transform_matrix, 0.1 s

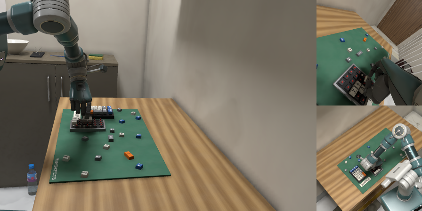R 447 -45 52, 2 1 -100, 33 -94 0, 5, tips 18 32 107, 18 59 108, 6 45 65, -10 42 58, -22 41 52. Base. Camera 634 -1065 463, 8 95 -32, 99 -5 9
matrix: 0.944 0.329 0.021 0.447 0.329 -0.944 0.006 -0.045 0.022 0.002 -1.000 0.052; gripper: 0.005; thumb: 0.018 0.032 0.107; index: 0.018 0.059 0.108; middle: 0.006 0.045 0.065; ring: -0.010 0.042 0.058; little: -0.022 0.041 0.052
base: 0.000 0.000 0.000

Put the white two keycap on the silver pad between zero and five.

matrix: 0.975 0.220 0.001 0.420 0.220 -0.975 0.003 -0.024 0.002 -0.002 -1.000 0.045; gripper: 0.000; thumb: 0.018 0.036 0.105; index: 0.019 0.055 0.106; little: -0.021 0.041 0.052
